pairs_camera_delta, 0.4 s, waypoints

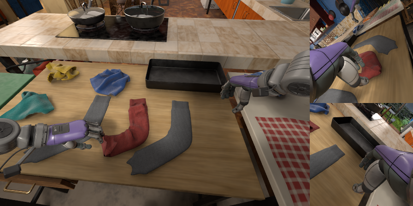R 260 -2 471, 0 66 75, -19 -74 65, 50, tips 15 15 124, 21 79 125, 4 80 125, -13 80 122. L -210 138 470, 30 52 80, -86 52 -2, 30, tips 15 -24 125, 21 -69 126, 4 -69 126, -13 -69 121. Base. Head 0 49. Camera 1304, 0 -66 -75

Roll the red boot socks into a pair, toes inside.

R: position x=+0 y=+0 z=+0 rotation rx=+0.0 ry=+0.1 rz=+0.0 grip=-1 thumb thumb_x=+0 thumb_y=+0 thumb_z=+0 index index_x=+0 index_y=+0 index_z=+0 middle middle_x=+0 middle_y=+0 middle_z=+0 ring ring_x=+0 ring_y=+0 ring_z=+0 | L: position x=-4 y=+12 z=+11 rotation rx=+0.5 ry=+0.8 rz=-0.7 grip=+1 thumb thumb_x=+0 thumb_y=+0 thumb_z=+0 index index_x=+0 index_y=+0 index_z=+0 middle middle_x=+0 middle_y=+0 middle_z=+0 ring ring_x=+0 ring_y=+0 ring_z=+0 | head pan=+0.1 tilt=+0.0
